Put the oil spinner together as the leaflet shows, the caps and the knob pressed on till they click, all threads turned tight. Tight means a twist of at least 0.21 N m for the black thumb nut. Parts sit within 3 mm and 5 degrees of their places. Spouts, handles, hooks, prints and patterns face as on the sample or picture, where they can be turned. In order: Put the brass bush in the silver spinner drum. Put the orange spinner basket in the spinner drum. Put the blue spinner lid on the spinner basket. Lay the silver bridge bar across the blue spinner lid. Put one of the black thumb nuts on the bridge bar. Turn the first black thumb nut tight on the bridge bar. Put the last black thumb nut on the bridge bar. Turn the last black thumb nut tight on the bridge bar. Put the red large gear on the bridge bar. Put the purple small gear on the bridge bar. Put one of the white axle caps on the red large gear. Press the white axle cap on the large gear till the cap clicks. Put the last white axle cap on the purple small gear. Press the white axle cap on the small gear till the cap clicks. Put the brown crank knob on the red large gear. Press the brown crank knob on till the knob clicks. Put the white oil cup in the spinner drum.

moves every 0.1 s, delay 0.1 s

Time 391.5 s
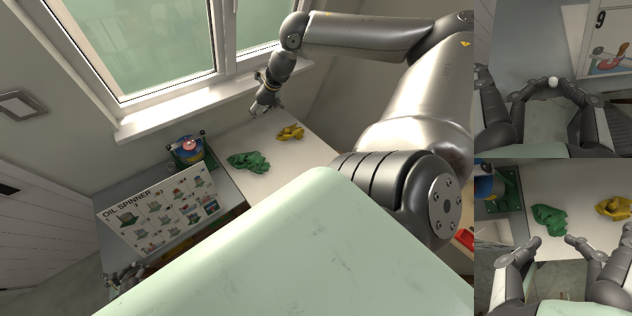C557 R524613380486597522585500553037t500472645i523602629m500526646r477602629e600534334 L389707245467568566592506539013t500517645i523400632m500486647r477397629e379595175

Lt500488495i500506505m500519491r500506505
Lt500487495i500505504r500506505
Lt500488495i500503502r500506505
Li500503502m500519492r500507505
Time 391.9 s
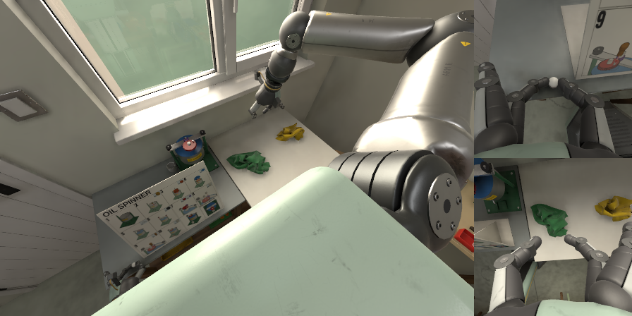C557 R524613380486597522585500553037t500472645i523602629m500526646r477602629e600534334 L389707245467568566592506539011t500516644i523408638m500487646r477405636e379595175

Lr500507504
Li500503502r500506504
Li500503502r500507504
L500500500
hold
Lr500507504
L501498500
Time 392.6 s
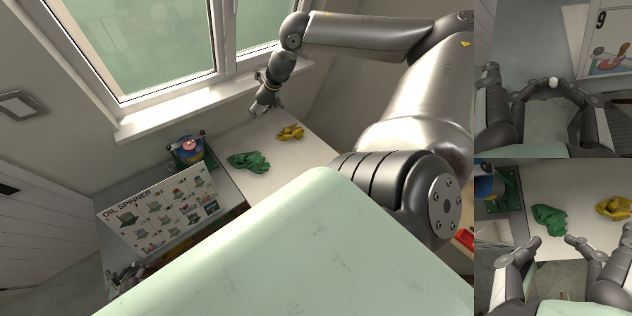C557 R524613380486597522585500553037t500472645i523602629m500526646r477602629e600534334 L389706245467568565592507539011t500516644i523412641m500487646r477413640e379595175

L501488501
L502475503
L508464510
L514457519
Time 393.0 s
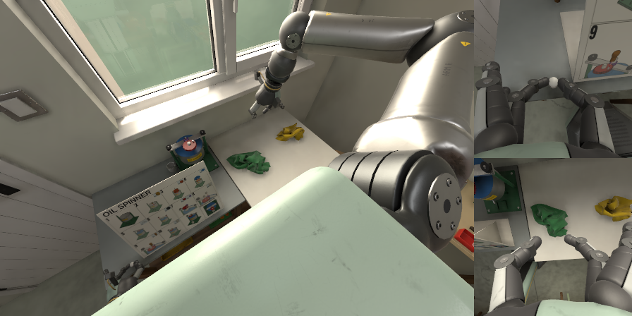C557 R524613380486597522585500553037t500472645i523602629m500526646r477602629e600534334 L390699246467568565592506539011t500516644i523413641m500487646r477418644e377589172

L519455527
L523455533e494493505
L525457535e496501512
L525457536
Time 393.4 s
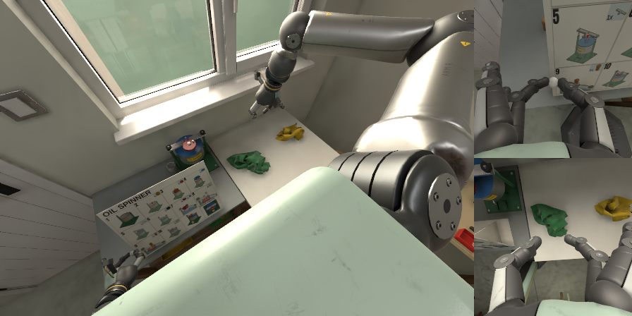C557 R524613380486597522585500553037t500472645i523602629m500526646r477602629e600534334 L397682257467568565592506539011t500516644i523413641m500487646r477419644e375585173

L525457536
L525457535
L524457535
L522456537e507527537
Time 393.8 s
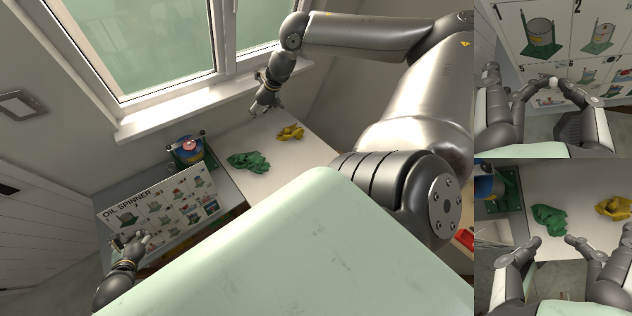C557 R524613380486597522585500553037t500472645i523602629m500526646r477602629e600534334 L409661274468568565592506539011t500516644i523413641m500487646r477419644e376593182

L514455537500499500500e507525543
L507457536e508522545
L501471524e505512526
L497485512e500502502
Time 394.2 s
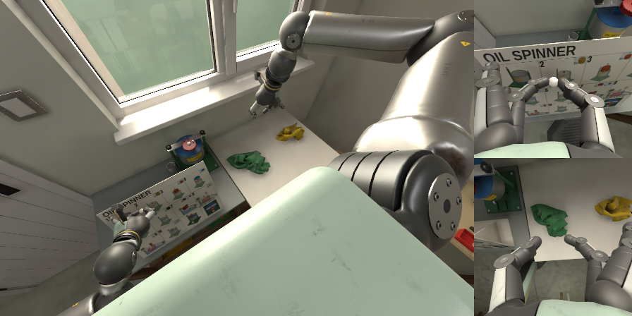C557 R524613380486597522585500553037t500472645i523602629m500526646r477602629e600534334 L414643290468568565592506539011t500516644i523413641m500487646r477419644e378601198

L496491505501500500500e501500481
L497492503e507505470
L497492504e516512466
L499492506501501500500e528524467
